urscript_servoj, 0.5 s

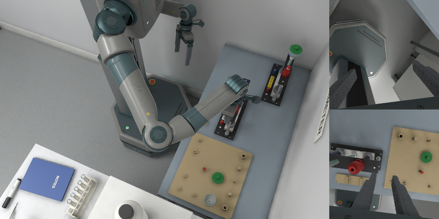R joints 67 43 -76 108 73 -93 63, 568 -225 1026, 1 0 -100, 0 -100 0, 35. L joints -34 5 -8 138 -158 97 -121, 199 116 837, 3 -39 -92, 71 -64 29, 128. Torso joints 885. Base. Camera 635 -850 2309, -24 38 -89, 91 41 -6
servoj([1.1721, 0.7524, -1.3290, 1.8893, 1.2769, -1.6191, 1.0915]) # right
rq_move(185) # right
servoj([-0.5900, 0.0840, -0.1412, 2.4082, -2.7615, 1.7005, -2.1154]) # left
rq_move(0) # left
set_torso([0.885])
set_base([0.000, 0.000, 0.0000])

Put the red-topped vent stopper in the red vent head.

servoj([1.0443, 0.9347, -1.3659, 1.8238, 1.2108, -1.4260, 0.8804]) # right
servoj([-0.5890, 0.0838, -0.1416, 2.4086, -2.7624, 1.7021, -2.1148]) # left
set_base([0.000, 0.000, 0.0003])
